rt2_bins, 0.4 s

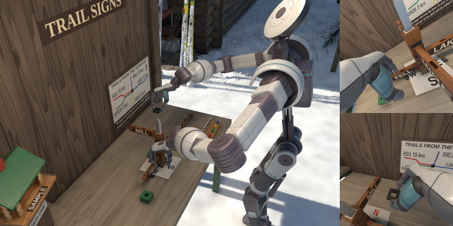R 680 155 314, 0 51 -86, 100 -1 -1, 21, tips 21 28 153, 23 83 155, 9 56 78. L 529 420 154, 1 0 -100, -100 -9 -1, 63, tips 22 -16 153, 30 -99 155, 6 -99 155. Base. Camera -112 1559 1347, 38 -74 -56, -90 -43 -3

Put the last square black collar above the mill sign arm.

0 100 176 177 128 128 130 242 129 128 128 128 128 128 128 128 128 128 128 128 128 128 128 121 128 128 128 128 128 128 128 128 128 128 128 128
